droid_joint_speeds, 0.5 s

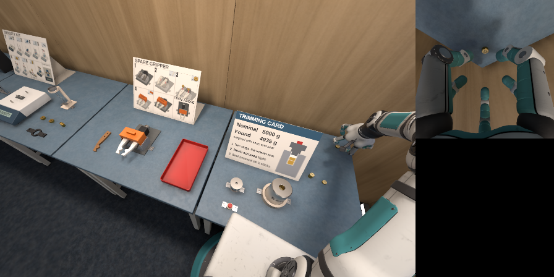R joints 11 35 93 0 25 -19, 739 -133 107, 45 -9 -89, 89 16 43, 69, tips 0 -43 146, 41 -13 147, 25 34 146, -25 35 146, -41 -13 147. Torso joints 593. Base. Camera 6 223 750, 52 29 -80, 49 -87 0

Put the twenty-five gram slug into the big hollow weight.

[0.01, 0.72, -1.12, 0.01, 1.06, -0.07, 0.56, 0.000, 0.000, 0.000, 0.000, 0.000, 0.000, 0.000, 0.000, 0.000, 0.000, 0.000, 0.000, 0.000, 0.000, 0.000, 0.000, 0.000, 0.000, 0.000]
